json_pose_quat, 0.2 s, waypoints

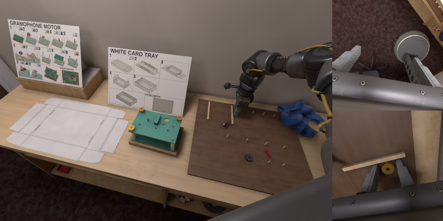R 553 -536 25, 0 0 -100, 85 -53 0, 37. L 295 459 311, 0 0 -100, 0 -100 0, 110. Base. Head -17 48. Camera 125 -23 648, 64 -19 -75, -29 -96 0
{"right": {"position": [0.553, -0.536, 0.025], "rotation": [0.000, -0.875, -0.484, 0.001], "gripper": 0.037}, "left": {"position": [0.295, 0.459, 0.311], "rotation": [0.001, 1.000, 0.000, -0.001], "gripper": 0.110}, "base": [0.000, 0.000, 0.000], "head": [-0.294, 0.842]}

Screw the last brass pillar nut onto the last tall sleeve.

{"right": {"gripper": 0.000}, "head": [-0.295, 0.842]}
